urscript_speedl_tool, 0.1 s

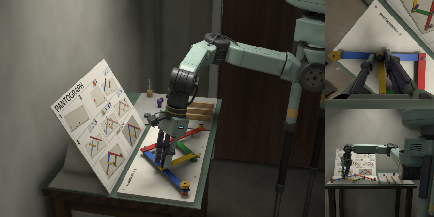R 3 652 1039, -21 97 -13, -52 1 85, 26. Base. Camera 706, 0 42 91, 100 0 0

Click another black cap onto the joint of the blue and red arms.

speedl(in_tool([0.012, 0.005, -0.060, 0.00, 0.00, 0.00]), a=5)
rq_move(200)
set_base([0.000, 0.000, 0.00])
